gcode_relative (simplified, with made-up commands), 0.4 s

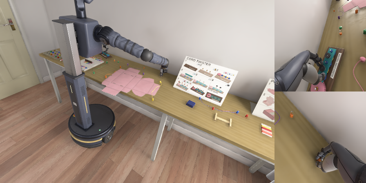R 515 -564 15, 0 0 -100, 97 26 0, 5, tips 15 36 124, 24 53 126, 6 57 126, -10 42 59, -22 40 54. L 555 263 62, 0 1 -100, -59 80 1, 28, tips 14 -25 124, 24 -68 125, 7 -69 125, -10 -42 58, -22 -42 53. Base. Camera -760 -956 723, 72 37 -59, 51 -86 8

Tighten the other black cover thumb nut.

T1 G91 G1 X0.0 Y0.0 Z0.0 A0.0 B0.0 C0.0 S0.0
T2 G91 G1 X-1.6 Y-2.4 Z-0.2 A-0.1 B0.2 C29.7 S29.7
T2 M100 (thumb) 0.8 1.2 0.4
T2 M100 (index) 0.0 -0.9 0.1
T2 M100 (ring) 0.0 0.7 5.2
T2 M100 (little) 0.7 1.5 2.7
